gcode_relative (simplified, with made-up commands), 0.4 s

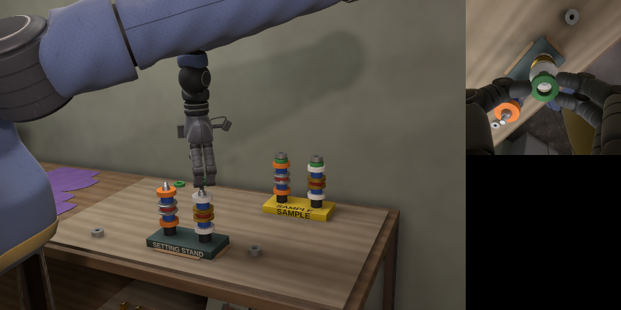R 544 -283 197, -1 0 -100, -81 -59 1, 29, tips 0 -26 158, 15 25 160, -15 26 160. Base. Camera -483 -819 612, 88 38 -29, 38 -92 -5

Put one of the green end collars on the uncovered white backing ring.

G91 G1 X0.1 Y1.2 Z-2.2 A0.0 B0.0 C0.0 S14.2
M100 (thumb) 0.0 -2.0 1.0
M100 (index) 0.0 0.9 1.0
M100 (middle) 0.0 1.0 0.0
